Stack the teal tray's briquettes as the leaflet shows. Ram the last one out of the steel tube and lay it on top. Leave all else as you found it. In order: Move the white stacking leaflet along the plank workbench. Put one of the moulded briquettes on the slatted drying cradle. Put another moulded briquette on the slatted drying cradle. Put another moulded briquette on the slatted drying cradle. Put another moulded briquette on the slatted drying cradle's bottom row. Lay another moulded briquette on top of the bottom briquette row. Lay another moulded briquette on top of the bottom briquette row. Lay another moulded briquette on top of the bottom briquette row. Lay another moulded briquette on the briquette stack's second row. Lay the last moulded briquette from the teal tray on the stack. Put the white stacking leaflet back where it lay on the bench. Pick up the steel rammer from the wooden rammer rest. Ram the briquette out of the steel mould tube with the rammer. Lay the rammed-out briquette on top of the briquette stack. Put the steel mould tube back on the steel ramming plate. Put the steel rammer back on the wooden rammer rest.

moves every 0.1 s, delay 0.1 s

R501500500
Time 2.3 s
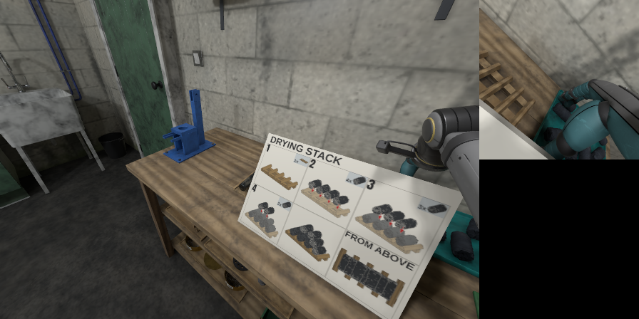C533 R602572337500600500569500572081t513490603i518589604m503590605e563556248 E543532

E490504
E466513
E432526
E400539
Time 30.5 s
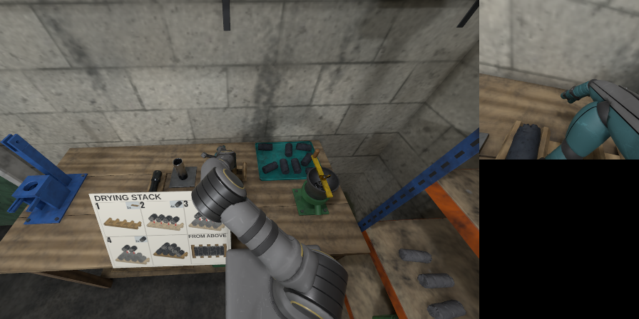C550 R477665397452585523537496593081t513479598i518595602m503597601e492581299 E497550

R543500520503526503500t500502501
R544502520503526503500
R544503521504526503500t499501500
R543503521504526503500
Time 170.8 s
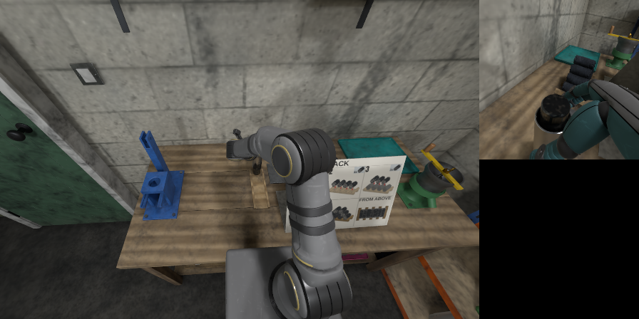C550 R525648388496582557600500507069t513499605i518580605m504580606e530560305 E497550

Rt502518500i500485501m500487500
Rt502519500i500485501m500487500
Rt502514500i500486500m500488500
Rt501510499m500490500
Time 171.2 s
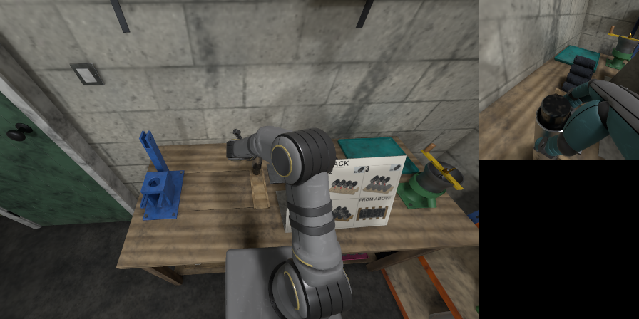C550 R525648388496582557600500507040t515514605i518566606m504567606e530560305 E497550

Rt502512498i500490498m500492499
Ri500488498m500488498
Ri500486497m500488497
Rt501513498i500485497m500489498
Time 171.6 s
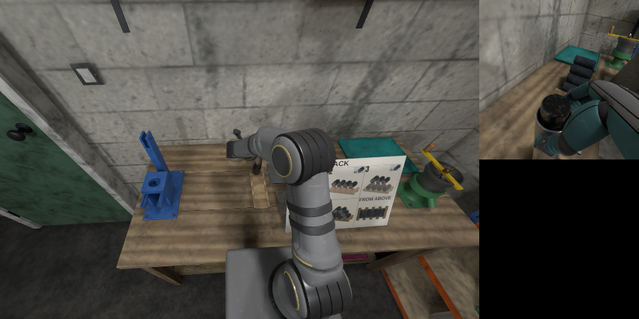C550 R525648388496582557600500507038t516512605i518562606m504562606e530560305 E497550

Rt500515498i499485496m500492498
Ri499486496m500494499
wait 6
R501496499
R502492499
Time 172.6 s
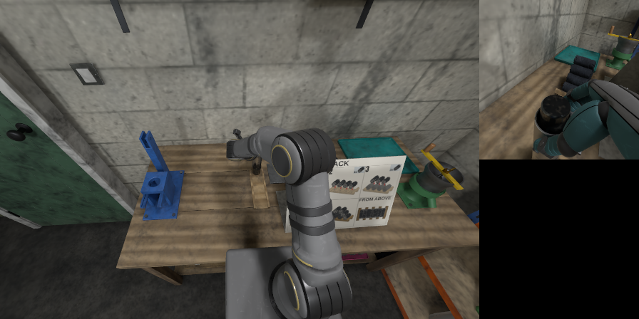C550 R525648388496582557600500507038t515510605i518560605m503561606e530560305 E497550

R503485500
R503477500
R503468500
R502459500
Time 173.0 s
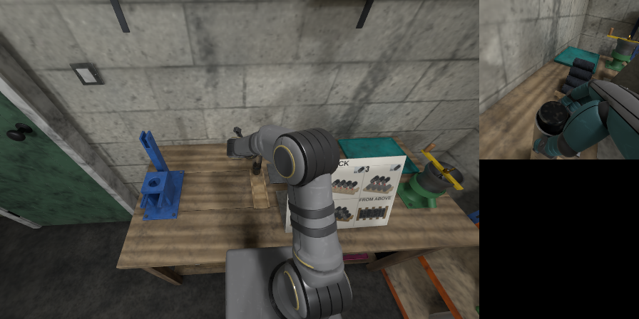C550 R525643388496582557600500507038t515510605i518560605m503560606e531557302 E497550

R501452500
R501447500
R501445500
R501446500
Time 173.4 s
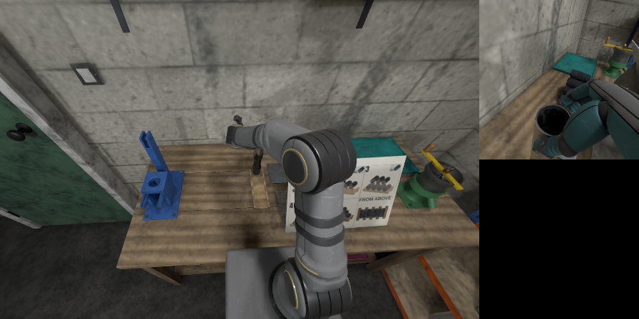C550 R526628388496582557600500507038t515510605i518560605m503560606e533552295 E497550

R501450500
R501455500
R501462500
R504468500
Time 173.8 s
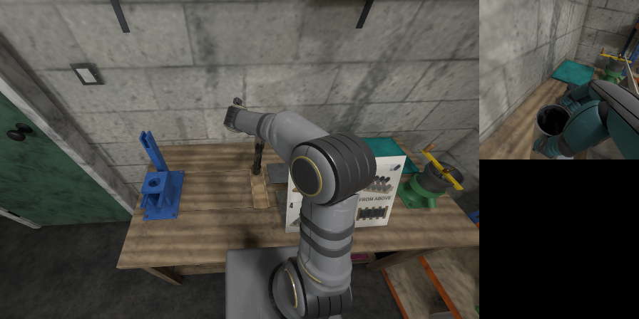C550 R526612388496582557600500507038t515510605i518560605m503560606e534549290 E497550

R510477500
R519484500
R530493500
R538500500
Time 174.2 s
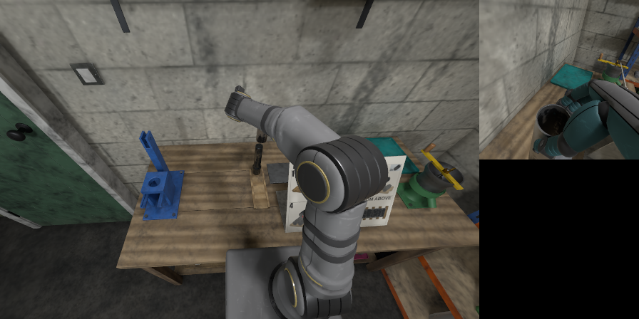C550 R529605388496582557600500507038t515510605i518560605m503560606e536548287 E497550

R540510500500502500500
R538520500500503500500
R534536500500504500500
R531550500500505500500
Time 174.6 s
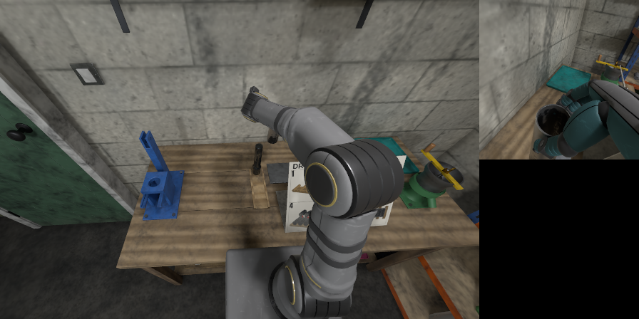C550 R541609388497582557600500505038t515510605i518560605m503560606e538548286 E497550

R528562499500506500500
R525569499500506500500
R522572499500506500500
R518572499500506500500
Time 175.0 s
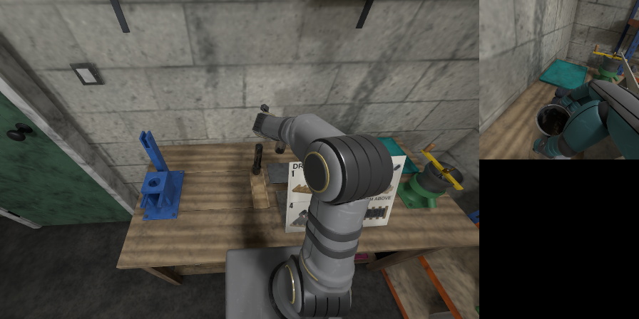C550 R550628388501582557600500499038t515510605i518560605m503560606e539552295 E497550

R514571499500506500500
R511567499500506500500
R507557499
R504544499
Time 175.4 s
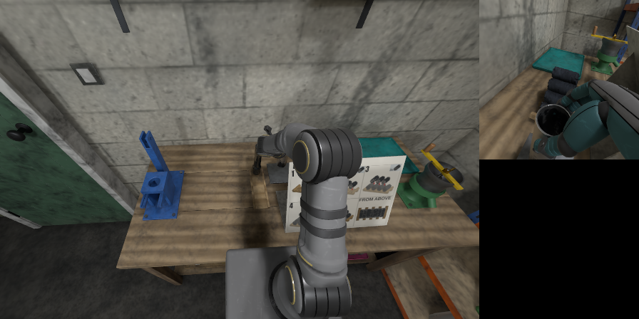C550 R555651387504582557600500492038t515510605i518560605m503560606e538560307 E497550

R502527499
R501513499
hold
hold
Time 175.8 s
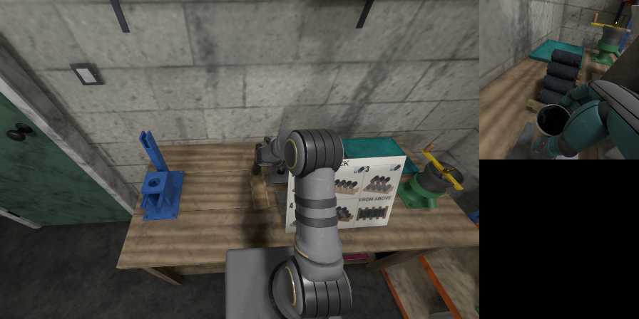C550 R555661387505582557600500491038t515510605i518560605m503560606e537564311 E497550

hold
R500500501t501513499i500501500m500496499
R500501502t500504500i500500501m500499500
R500501503t500499500i500499500m500501500
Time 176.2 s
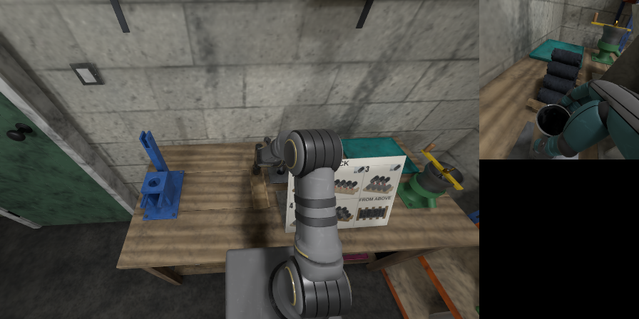C550 R555661387505582557600500491039t515510605i518561605m503561606e537564311 E497550

R500500503t500498500i500499500
R499500502t500497500i500500499m500501500
R499498501t500498500i500502500m500502500
R498487500t500495500i500507500m500507500
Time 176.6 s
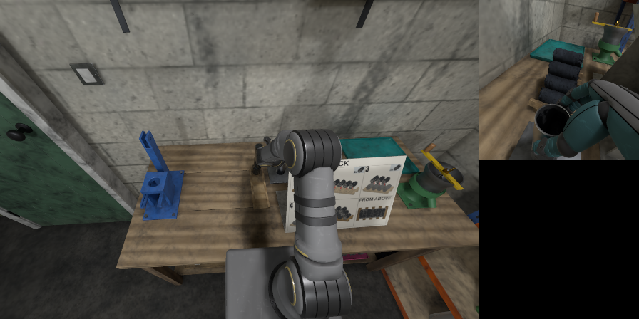C550 R555661388505582557600500491043t515507605i518562605m503562606e537565312 E497550

R499473500499499500500t499491499i500515499m500514499
R499456501493498500500t498492499i500518499m500514499
R498445501486498500500t498496499i500511499
R493439502480497500500t499500499i500503500
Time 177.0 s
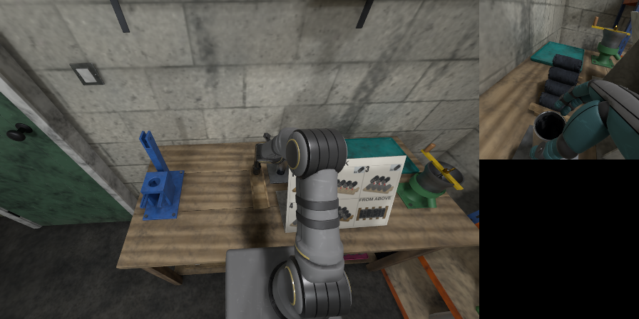C550 R555652388505584554600500492065t514500605i518578605m503576606e539559306 E497550

R487440502477496501500t499502500
R479448502475495501500
R471458502475495501500i500499500
R460471501474495501500
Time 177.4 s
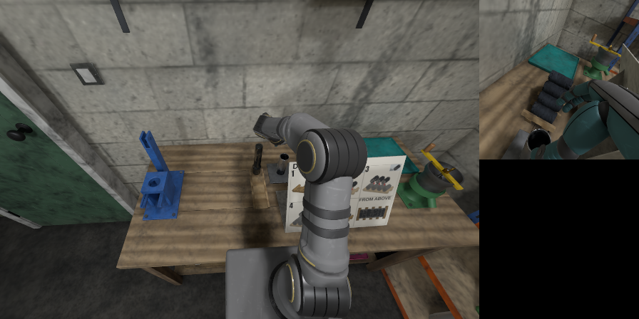C550 R550634388502595532600499496065t513501604i518578605m503578605e540557304 E497550

R452482500475495501500
R448495500476495500500
R450505500478495500500
R459512500482496500500
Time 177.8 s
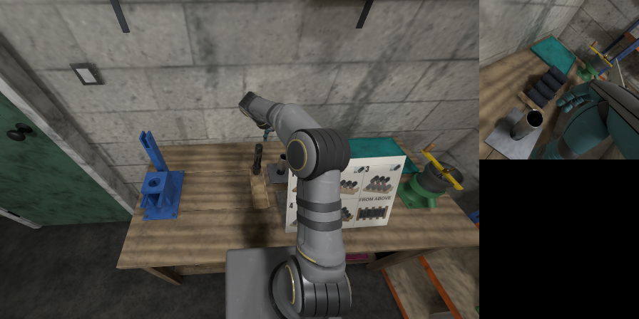C550 R535629388501600506600499502064t513501604i518578605m503578605e535565312 E497550

R469514500486498500500
R482511499
R491506500496499500500
hold
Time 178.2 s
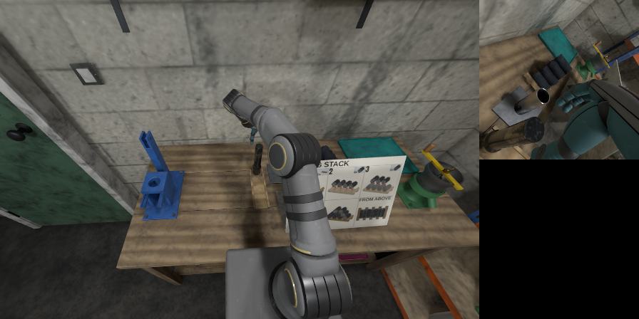C550 R525633387501600490600500505064t513501604i518578605m503578605e530573317 E497550

hold
hold
R501510501495500500500t500503500i500496500m500497500
R502520502491501500500t500505500i500493500m500495500
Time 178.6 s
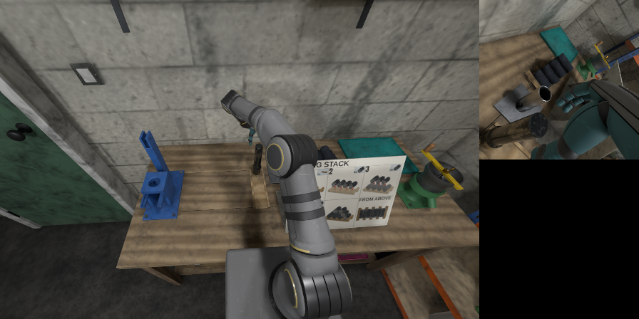C550 R525633387501599489600500505064t513502604i518577605m503578605e530573318 E497550

R502527503488501500500t500505500
R502525503489500500500t500505500i500494500m500495500
R502517502493500500500t500505500m500495500
Ri500497500m500499500
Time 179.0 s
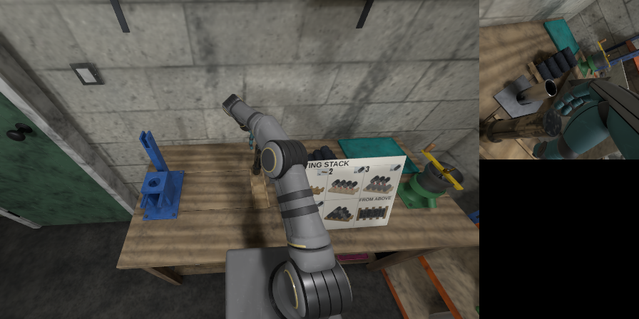C550 R525641388501597477600501505051t513507604i518569605m503571605e528583323 E497550

R501503500t500511500i500492500m500496500
Rt500502500i500498500m500499500
Rt500499500i500501500m500498500
Ri500504500
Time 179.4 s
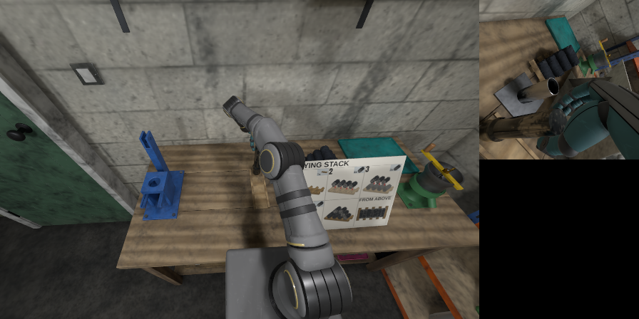C550 R525642388501597476600501505043t513512605i518566605m503569605e528584323 E497550

Rt502512500i500493501m500490500
Rt502517500i501493501m500491501
Ri501493501m500491500
Rt502516499i500492500m500491500
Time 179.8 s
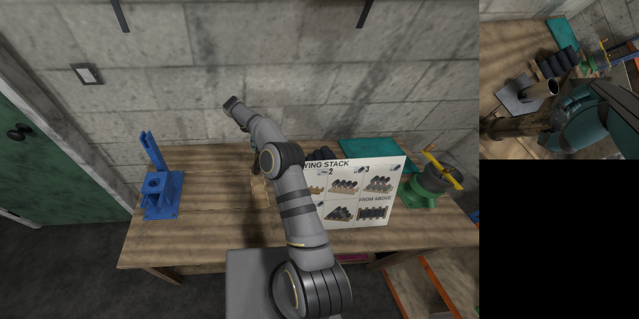C550 R525642388500597476600501505028t514521605i519563606m503560606e528584323 E497550

Rt502520496i500492500m500493499
Rt502523494i499492500m500494499
Rt502523494i499490500m501492498
Rt501523494i499489499
